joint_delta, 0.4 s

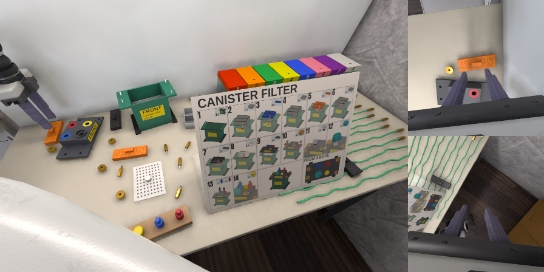R joints 118 54 -97 63 -83 112 37, 504 -452 320, 1 0 -100, -45 -89 0, 46. L joints 73 81 -77 46 91 -86 -84, 347 731 73, 0 -1 -100, 75 66 -1, 46. Torso joints 395. Base. Head 23 49. Camera 142 31 512, 61 26 -75, 39 -92 0

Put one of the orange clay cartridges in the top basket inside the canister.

L484490498455508520464500 B500500500
